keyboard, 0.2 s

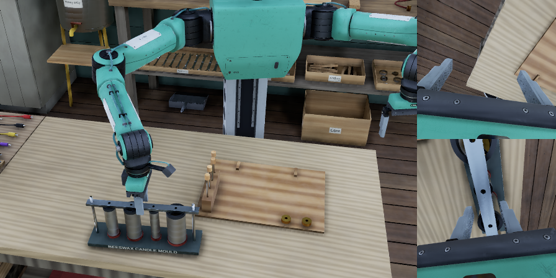R -194 997 1058, 0 100 0, -11 0 -99, 45. L 567 875 1234, 0 100 0, -100 0 -8, 110. Camera 1923, 0 59 81, 100 1 0

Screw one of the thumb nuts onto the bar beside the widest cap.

R> d2 r11
